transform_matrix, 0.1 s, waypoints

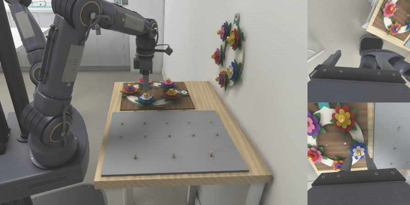R 422 -52 86, 0 0 -100, -31 -95 0, 40. L 299 278 252, 0 0 -100, 0 -100 0, 110. Base. Camera 127 -875 473, 33 82 -47, 93 -37 1
right matrix: 0.950 -0.314 0.000 0.422 -0.314 -0.950 -0.001 -0.052 0.001 0.000 -1.000 0.086; gripper: 0.040
left matrix: 1.000 0.000 -0.002 0.299 0.000 -1.000 -0.001 0.278 -0.002 0.001 -1.000 0.252; gripper: 0.110
base: 0.000 0.000 0.000

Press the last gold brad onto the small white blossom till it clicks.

right matrix: 0.953 -0.304 0.000 0.400 -0.304 -0.953 -0.002 -0.045 0.000 0.002 -1.000 0.160; gripper: 0.072
left matrix: 1.000 0.000 -0.001 0.299 0.000 -1.000 0.000 0.278 -0.001 0.000 -1.000 0.251
base: 0.001 0.000 0.000
